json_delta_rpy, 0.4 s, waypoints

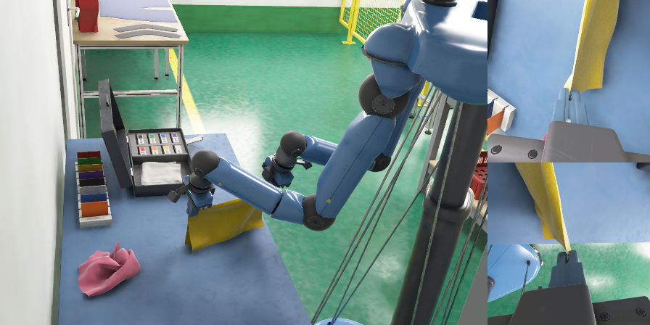R 398 24 132, 33 -17 -93, 77 -52 37, 2. L 545 239 132, 27 -25 -93, -77 53 -37, 2. Base. Camera -99 1463 1102, 33 -80 -50, -91 -42 8

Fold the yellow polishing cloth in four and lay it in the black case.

{"right": {"position": {"x": 1.0, "y": -32.4, "z": -13.4}, "rotation": {"roll": 1.4, "pitch": 2.9, "yaw": -5.2}, "grip": 0.04}, "left": {"position": {"x": 18.6, "y": -46.1, "z": -13.6}, "rotation": {"roll": 2.1, "pitch": 2.4, "yaw": -4.7}, "grip": 0.04}}
